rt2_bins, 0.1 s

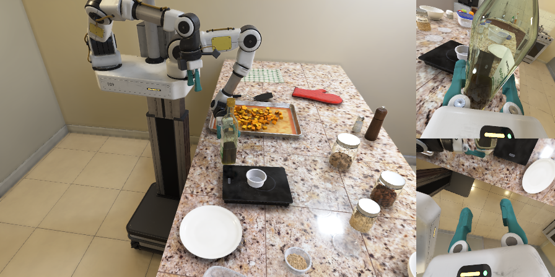R 261 296 367, 3 9 -100, 76 64 8, 50. L 204 417 140, 91 40 -15, 40 -91 0, 63. Camera 1094 560 753, -79 -20 -58, -25 97 0

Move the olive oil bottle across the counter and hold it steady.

0 128 135 123 125 129 120 78 136 115 127 128 128 117 66
